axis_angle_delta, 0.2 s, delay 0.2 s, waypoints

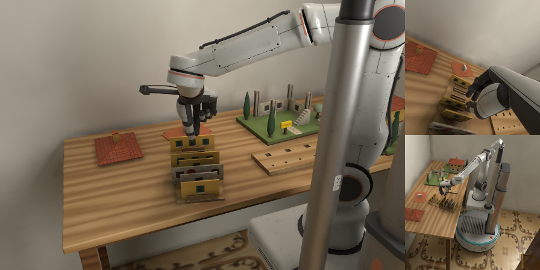R 421 263 153, 9 -6 -99, 90 -43 11, 9, tips 21 51 177, 34 82 178, 9 82 178, -14 57 94, -30 55 85. Base. Camera -460 531 621, 84 -29 -46, -34 -94 -3

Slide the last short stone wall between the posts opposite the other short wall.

position: -8.0 3.5 -2.8; rotation: 0.10 0.13 0.99 6.6; gripper: 0.9; thumb: 0.0 0.0 0.0; index: 0.0 -0.1 0.0; ring: 0.0 0.0 0.0; little: 0.1 0.1 -0.1
base: 0.0 0.0 0.0
